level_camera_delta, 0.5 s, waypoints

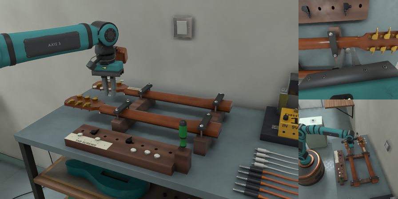R -168 412 963, 1 100 0, -96 1 28, 18. Base. Camera 555, -2 42 91, 100 4 0

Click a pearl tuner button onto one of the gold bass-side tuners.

R406510593501515500495 B500500500
